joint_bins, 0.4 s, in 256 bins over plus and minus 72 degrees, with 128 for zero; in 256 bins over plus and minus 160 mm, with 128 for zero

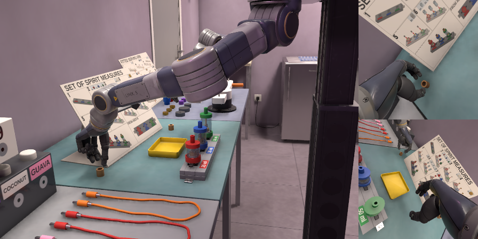R joints 54 70 -95 127 46 -70 43, 390 -85 167, 0 1 -100, 84 54 0, 52, tips 15 13 124, 24 80 125, 7 81 125, -10 40 66, -22 39 60. L joints 57 73 -103 74 86 -37 -15, 575 270 53, -1 0 -100, -86 51 1, 33, tips 15 -23 124, 23 -71 126, 6 -71 126, -10 -40 66, -21 -39 59. Torso joints 658. Base. Camera 98 1115 447, 24 -93 -28, -97 -24 -4

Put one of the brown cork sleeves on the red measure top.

166 137 128 124 160 147 84 139 128 128 128 128 128 128 128 128 128 128 128 128 128 128 128 127 127 128 126 128 129 127 89 128 128 128 128 128 128 128 128 128 128 128 128 128 128 128 129 128 128 128
